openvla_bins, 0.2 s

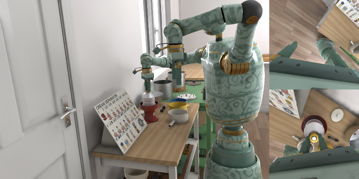R 94 0 1791, 8 97 24, -33 -20 92, 27. L 183 -45 1114, 8 97 24, 0 -24 97, 110. Base. Camera 662, -8 -97 -24

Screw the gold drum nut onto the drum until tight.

128 128 128 129 129 128 94 128 128 128 128 128 128 255 128 128 128
